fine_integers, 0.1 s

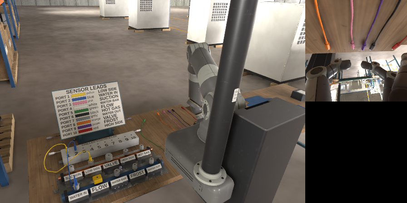R 356 -343 74, -61 -11 -78, 2 -99 13, 25, tips 0 -25 157, 30 124 157, 0 23 160, -30 125 157. Base. Camera -364 541 898, 76 -47 -45, -51 -86 3
35580,-34330,7359,28491,-402,-9733,2505,0,-2540,15747,3034,12435,15713,0,2295,15974,-3034,12476,15686,0,0,0

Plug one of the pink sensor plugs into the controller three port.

35504,-34152,4747,28398,95,-9665,2490,0,-2608,15761,3034,12399,15754,0,2368,15955,-3034,12468,15694,-13,0,2
